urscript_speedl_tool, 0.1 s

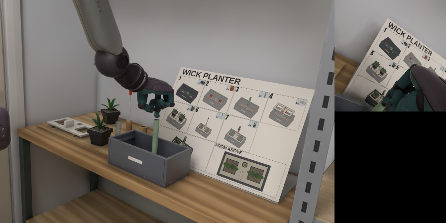R -9 253 889, 18 94 28, 70 -32 64, 0, tips 21 44 80, 18 48 125, 6 44 74, -10 40 67, -22 39 60. Base. Camera 410, 2 26 96, 100 -7 0

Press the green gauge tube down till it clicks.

speedl(in_tool([-0.003, -0.009, 0.023, 0.00, 0.00, 0.00]), a=5)
rq_move(255)
set_thumb([0.000, 0.000, 0.000])
set_index([0.000, 0.000, 0.000])
set_middle([0.000, 0.000, 0.000])
set_ring([0.000, 0.000, 0.000])
set_little([0.000, 0.000, 0.000])
set_base([0.000, 0.000, 0.00])
